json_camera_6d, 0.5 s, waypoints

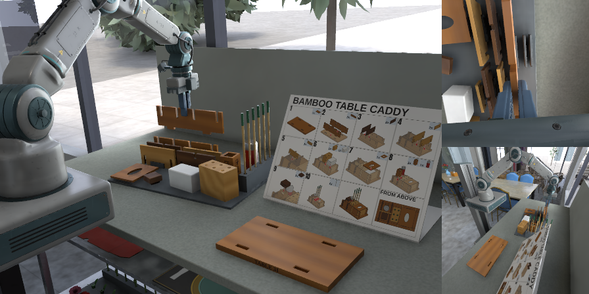R -116 -116 1497, 7 94 32, 55 -31 78, 7. Base. Camera 1345, -7 -95 -32
{"arm": {"position": [-0.116, -0.116, 1.497], "rotation": [-0.834, -0.120, 0.539, 0.547, -0.309, 0.778], "gripper": 0.007}, "base": [0.000, 0.000, 0.000]}

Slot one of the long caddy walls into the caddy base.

{"arm": {"position": [-0.081, -0.088, 1.311], "rotation": [-0.812, -0.131, 0.569, 0.579, -0.295, 0.760], "gripper": 0.000}, "base": [0.000, 0.000, 0.000]}
